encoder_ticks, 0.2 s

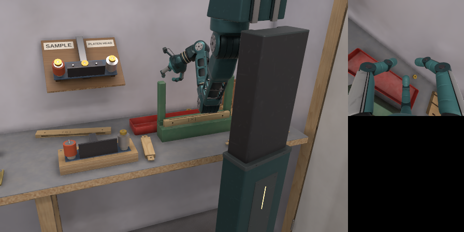R joints 24 24 123 57 -108 87, 563 -80 269, 73 -4 -69, -3 -100 2, 47, tips 0 -32 152, 27 16 152, -27 16 152. Torso joints 751. Base. Camera -706 770 745, 74 -52 -42, -56 -83 2
2327,2324,3443,2696,821,3042,47,0,-32,152,27,16,152,-27,16,152,751,0,0,2048

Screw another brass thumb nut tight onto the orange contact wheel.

2365,2323,3335,2664,827,2904,47,0,-31,153,28,16,152,-28,16,152,751,0,0,2048
